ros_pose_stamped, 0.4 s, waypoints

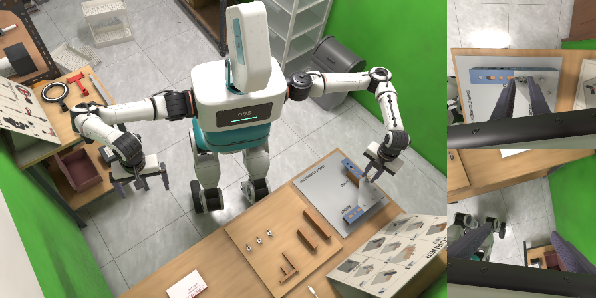R 349 -380 296, 0 0 -100, 0 -100 0, 128. L 375 468 98, 0 0 -100, 85 53 0, 27. Base. Camera 880 -246 1312, -52 12 -84, 22 98 1
right_pose: {position: {x: 0.3493, y: -0.3803, z: 0.2960}, orientation: {x: -1.000, y: 0.000, z: 0.000, w: 0.000}}
right_gripper: {position: 0.1280}
left_pose: {position: {x: 0.3751, y: 0.4679, z: 0.0977}, orientation: {x: 0.482, y: 0.876, z: 0.001, w: 0.000}}
left_gripper: {position: 0.0266}
base: {forward: 0.0000, left: 0.0000, turn_left: 0.000}

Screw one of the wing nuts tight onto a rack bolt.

right_pose: {position: {x: 0.3495, y: -0.3804, z: 0.2960}, orientation: {x: -1.000, y: 0.000, z: 0.000, w: 0.000}}
left_pose: {position: {x: 0.3750, y: 0.4677, z: 0.0865}, orientation: {x: 0.290, y: 0.957, z: 0.001, w: 0.000}}
left_gripper: {position: 0.0000}
